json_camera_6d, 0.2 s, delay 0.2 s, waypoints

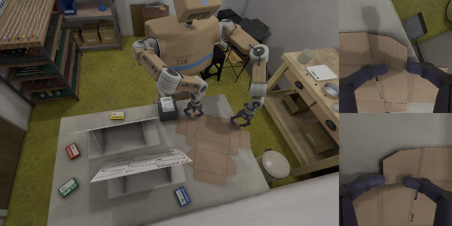R 160 19 1118, 3 53 84, 98 17 -14, 25, tips 0 -24 134, 0 18 131. L 446 80 1095, -17 62 76, 96 26 -1, 25, tips 0 23 133, 0 -18 131. Base. Camera 973, 6 -52 -85
{"right": {"position": [0.160, 0.019, 1.118], "rotation": [0.218, -0.828, 0.517, 0.976, 0.171, -0.138], "gripper": 0.025, "thumb": [0.000, -0.024, 0.134], "index": [0.000, 0.018, 0.131]}, "left": {"position": [0.446, 0.080, 1.095], "rotation": [0.204, -0.735, 0.646, 0.965, 0.263, -0.006], "gripper": 0.025, "thumb": [0.000, 0.023, 0.133], "index": [0.000, -0.018, 0.131]}, "base": [0.000, 0.000, 0.000]}

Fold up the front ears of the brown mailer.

{"right": {"position": [0.169, 0.014, 1.109], "rotation": [0.219, -0.830, 0.513, 0.975, 0.169, -0.142], "gripper": 0.009, "thumb": [0.000, -0.015, 0.129], "index": [0.000, 0.018, 0.131]}, "left": {"position": [0.439, 0.071, 1.089], "rotation": [0.207, -0.738, 0.642, 0.963, 0.270, 0.001], "gripper": 0.009, "thumb": [0.000, 0.013, 0.128], "index": [0.000, -0.018, 0.132]}, "base": [0.000, 0.000, 0.000]}
